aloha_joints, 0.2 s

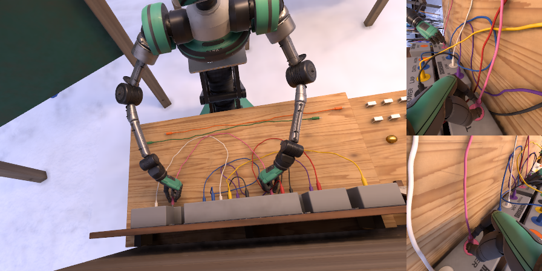R joints 45 45 -47 75 69 -41 -105, 651 -284 49, 78 -24 -57, -2 91 -41, 2, tips 16 34 125, 16 58 126, 6 45 63, -10 43 57, -22 42 52. L joints 43 28 -38 72 64 -48 -97, 655 151 49, 72 9 -69, 3 99 16, 2, tips 15 -34 124, 16 -58 126, 7 -45 64, -10 -43 56, -22 -42 51. Torso joints 290. Base. Camera 750 26 1021, -37 -14 -92, 8 98 -18
[0.753, 0.483, -0.660, 1.265, 1.115, -0.830, -1.696, 0.02, 0.015, -0.034, 0.124, 0.016, -0.058, 0.126, 0.007, -0.045, 0.064, -0.010, -0.043, 0.056, -0.022, -0.042, 0.051, 0.793, 0.778, -0.820, 1.314, 1.213, -0.721, -1.837, 0.02, 0.016, 0.034, 0.125, 0.016, 0.058, 0.126, 0.006, 0.045, 0.063, -0.010, 0.043, 0.057, -0.022, 0.042, 0.052, 0.290, 0.000, 0.000, 0.000]

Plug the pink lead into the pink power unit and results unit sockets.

[0.768, 0.471, -0.661, 1.238, 1.121, -0.830, -1.711, 0.00, 0.016, -0.042, 0.123, 0.017, -0.050, 0.123, 0.007, -0.045, 0.064, -0.011, -0.043, 0.056, -0.021, -0.042, 0.051, 0.808, 0.760, -0.821, 1.284, 1.219, -0.725, -1.855, 0.00, 0.017, 0.043, 0.121, 0.018, 0.049, 0.123, 0.006, 0.045, 0.064, -0.010, 0.043, 0.057, -0.021, 0.042, 0.052, 0.290, 0.000, 0.000, 0.000]
